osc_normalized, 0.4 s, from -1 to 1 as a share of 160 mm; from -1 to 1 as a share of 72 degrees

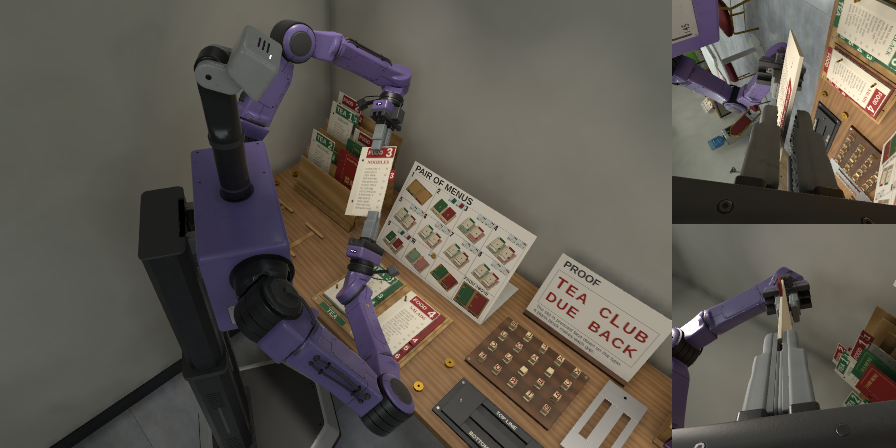R 379 76 300, 44 73 53, 64 16 -76, 2. L 439 242 386, -44 -73 -52, 64 16 -76, 13. Base. Camera 67 -757 1177, 17 68 -72, 97 -24 0

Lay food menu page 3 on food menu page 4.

[-0.060, -0.256, -0.199, -0.031, 0.071, -0.017, 1.00, 0.012, 0.229, 0.127, 0.076, 0.004, -0.046, 0.73, 0.000, 0.000, 0.000]
